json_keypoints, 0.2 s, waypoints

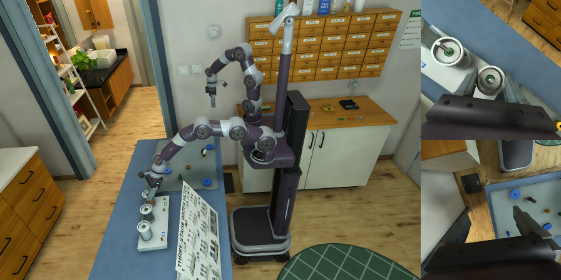R 300 -369 301, 0 0 -100, 0 100 0, 94. L 683 277 117, 46 27 -85, 50 -87 0, 56. Base. Camera 308 1186 1111, 2 -81 -59, -100 2 -6
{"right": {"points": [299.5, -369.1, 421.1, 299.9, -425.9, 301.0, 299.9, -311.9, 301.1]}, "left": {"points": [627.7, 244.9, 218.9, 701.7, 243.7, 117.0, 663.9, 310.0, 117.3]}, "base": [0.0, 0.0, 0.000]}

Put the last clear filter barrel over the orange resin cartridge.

{"right": {"points": [299.4, -369.8, 420.8, 299.9, -426.7, 300.7, 299.9, -312.7, 300.9]}, "left": {"points": [627.5, 245.8, 219.3, 703.5, 239.4, 117.3, 662.2, 314.2, 117.6]}, "base": [0.1, 0.0, 0.000]}
